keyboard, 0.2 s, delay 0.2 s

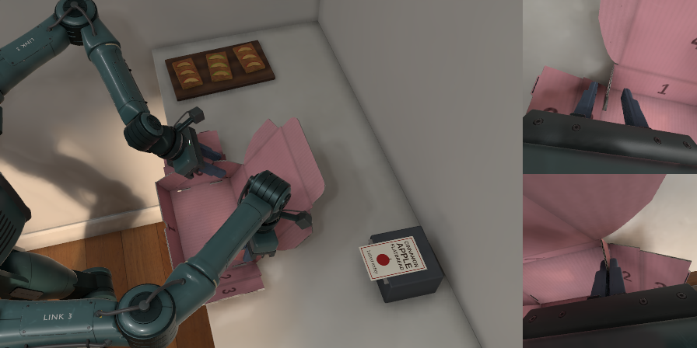R -37 1024 566, -21 98 -6, 27 0 -96, 2. L -109 1008 785, 64 74 18, 27 0 -96, 39. Base. Camera 1932, -1 80 60, 100 1 0

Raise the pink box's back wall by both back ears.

R> a8 f6 s2 i3 l11 x2 L> a23 r16 w12 k9 q7 j7 z58
